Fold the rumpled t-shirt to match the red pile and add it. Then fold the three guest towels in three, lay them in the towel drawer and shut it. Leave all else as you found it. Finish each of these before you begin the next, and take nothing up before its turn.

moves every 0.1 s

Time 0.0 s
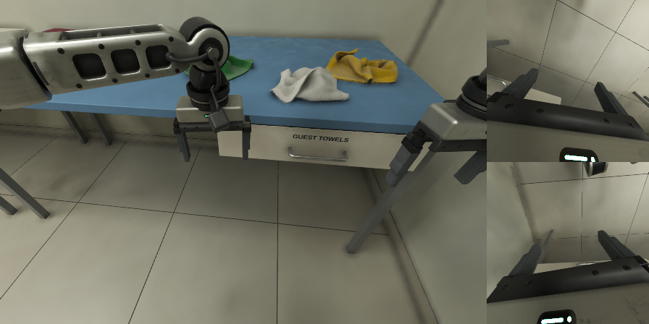C544 R575570311500600500400500493110e626526261 L485580335500600500400500493110e423525298 E497544

hold
E509498
E531493
E563486
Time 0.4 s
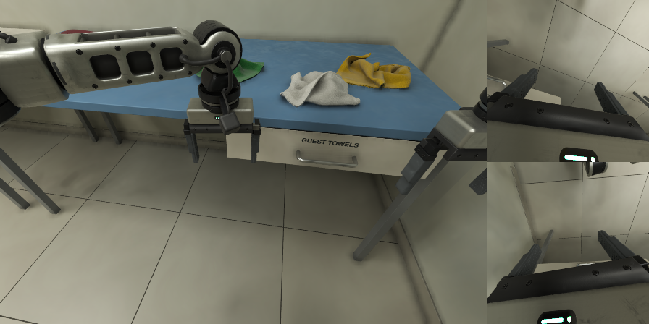C543 R581570305500600500400500501110e628526252 L493580336500600500400500500110e428525303 E502543

E595479
E621474
E637470
E640469
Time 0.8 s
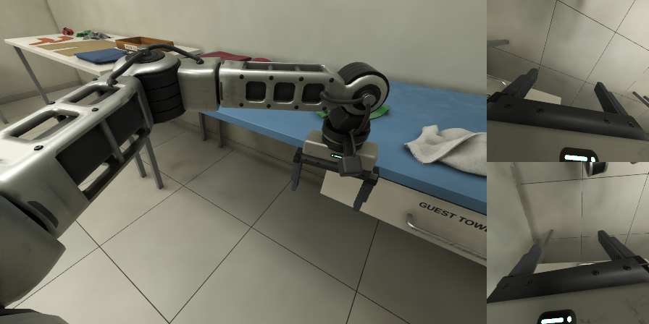C537 R609573254500600500414500551110e623529184 L548583324500600500414500550110e476528329 E532536

E630471
E608476
E576483
hold
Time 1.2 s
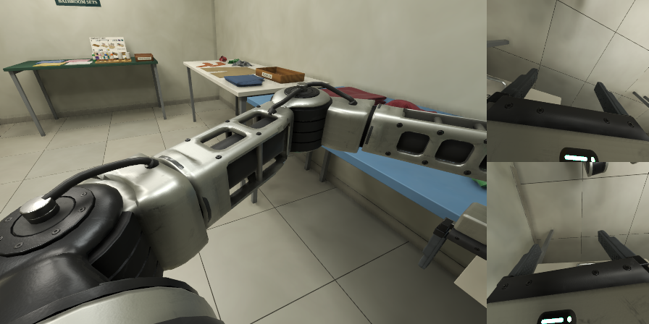C531 R610575204500600500445500583110e592531135 L586585294500600500444500583110e523530329 E558530

hold
hold
hold
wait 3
R500499500 L500499500
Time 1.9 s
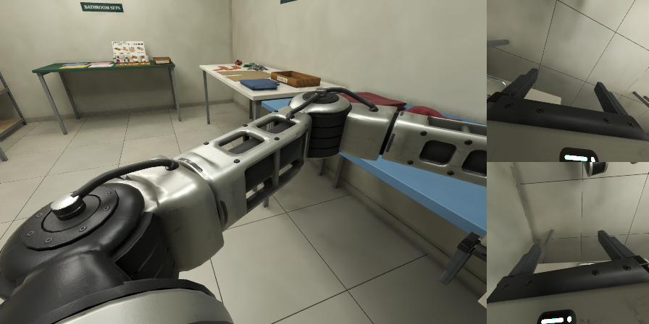C531 R609575200500600500448500585110e589531132 L588585291500600500447500585110e527530329 E560530

R500495500e500495500 L500495500e500495500
R500489500e500488500 L500489500e500488500
R500483500e500482500 L500483500e500482500
R500478500e500479500 L500478500e500479500
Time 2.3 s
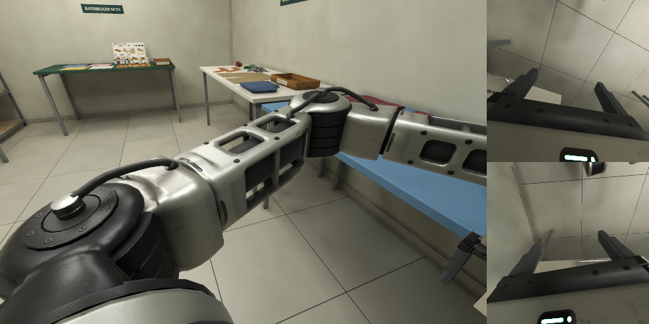C531 R609575200500600500448500585110e589532132 L588585291500600500447500585110e527531329 E560530

R500473500e500478501 L500473500e500477500
R500477500e500480500 L500477500e500479500
R500480500e500481500 L500480500e500480500
R500482500e500481500 L500482500e500481500
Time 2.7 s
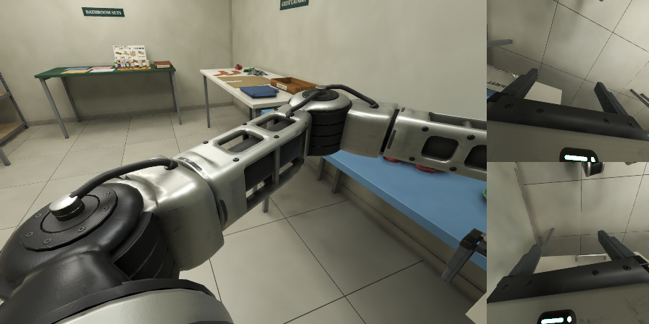C531 R609573200500600500448500585110e589532132 L588584291500600500447500585110e527530329 E560530

R499481500e500481500 L500481500e500481500
R499481500e500481500 L500480500e500481500
R500482500e500481500 L500482500e500482500
R500483500e500482500 L500483500e500482500
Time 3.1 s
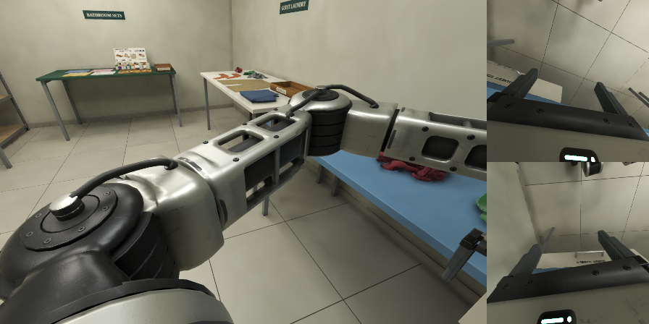C531 R609573200500600500448500585110e589532132 L588584291500600500447500585110e527530329 E560530

R500482500e500482500 L500482500e500482500
R500481500e500482500 L500481500e500481500
R500482500e500482500 L500482500e500482500
R500483500e500482500 L500483500e500482500
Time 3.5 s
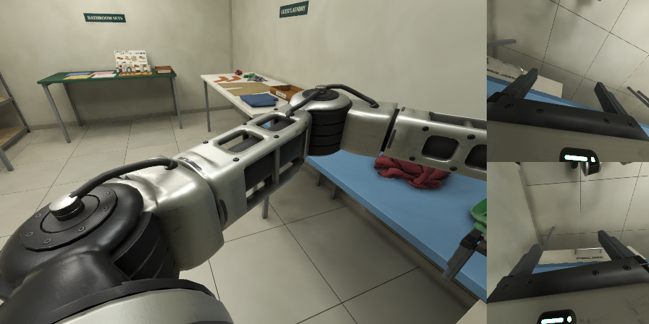C531 R609573200500600500448500585110e589531132 L588584291500600500447500585110e527529329 E560530

R500484500e500482500 L500484500e500483500
R500487500e500483499 L500487500e500484500
R500493500e500489499 L500493500e500490500
hold
